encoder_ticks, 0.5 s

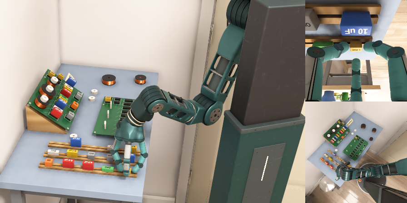R joints -108 15 108 -23 -97 -109, -55 421 30, -34 15 -93, -78 -59 19, 33, tips 0 -25 153, 22 12 152, -21 12 152. Torso joints 678. Base. Camera -1089 795 949, 79 -33 -52, -35 -93 7
821,2222,3280,1792,942,808,33,0,-25,153,22,12,152,-21,12,152,678,0,0,2048

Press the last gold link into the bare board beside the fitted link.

821,2220,3282,1791,943,808,18,0,-17,152,16,9,152,-15,9,152,678,0,0,2048
